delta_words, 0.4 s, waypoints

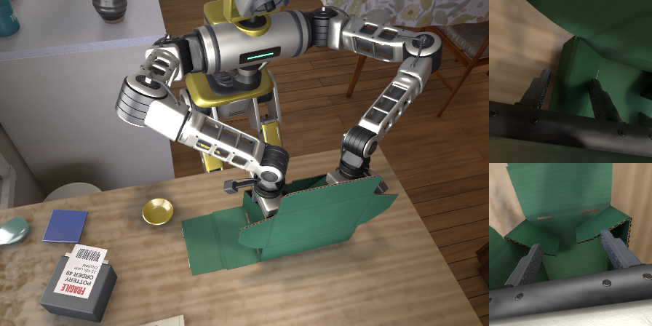R 96 862 481, 0 100 0, -34 0 94, 85. L 302 890 507, -3 93 -36, -94 -15 -30, 56. Base. Camera 952, 5 81 59, 100 -6 0

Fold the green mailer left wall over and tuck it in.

R left 2 down 11 away 1 tipaway 0 open 1 L right 8 down 32 away 17 tipright 8 close 1
